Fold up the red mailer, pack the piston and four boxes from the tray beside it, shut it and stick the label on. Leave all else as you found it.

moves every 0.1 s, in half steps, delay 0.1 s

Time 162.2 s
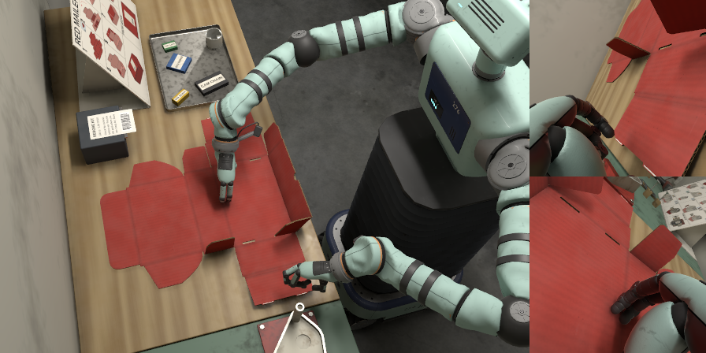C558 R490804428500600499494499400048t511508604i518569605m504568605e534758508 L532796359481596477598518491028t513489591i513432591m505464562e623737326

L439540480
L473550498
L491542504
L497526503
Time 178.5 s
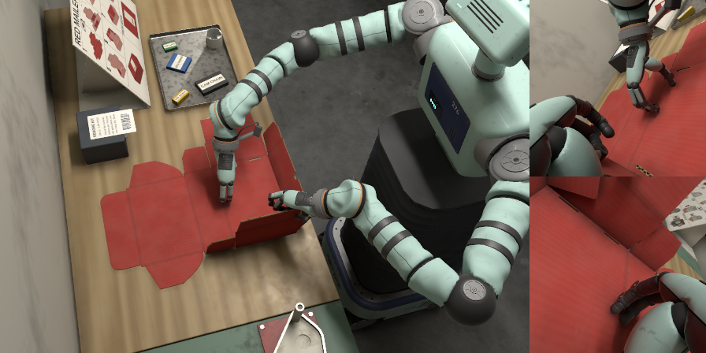C558 R490804428500600499495499400048t511508604i519569605m504568605e534758508 L524781402476597506593525474030t509490591i513432591m505463563e601735334

L547494499502500500500t505499499
L524490523t504499499
L488488559t501500500
L462486565497510495500
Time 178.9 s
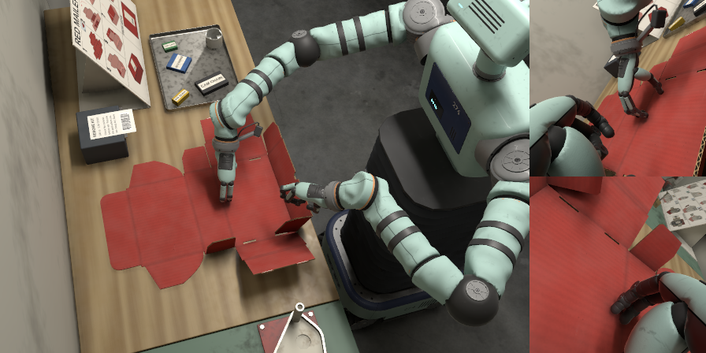C558 R490804428499600499494499400048t510508604i518569605m503568605e534758508 L530779407476597507593525474028t514488590i513432591m505464563e602734334

L452488549494524491500
L449492517492540485500
L445496487490550484500
L442496473490554484500
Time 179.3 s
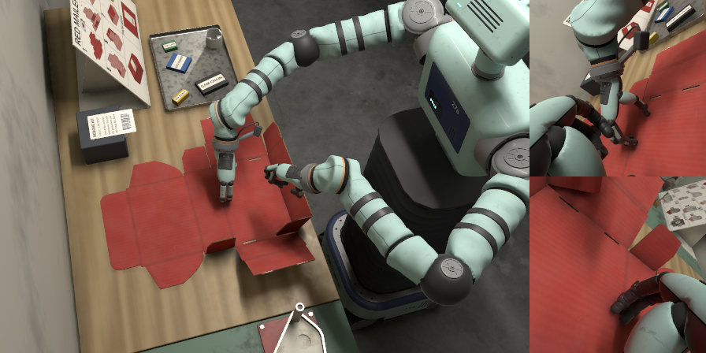C558 R490804428500600499494499400048t511508604i518570605m504568605e534758508 L520778414486599505587514452028t513489591i513432591m505464563e591731342

L444496473490552484500
L452494479493544487500
L466496486494534491500
L482500494497518495500
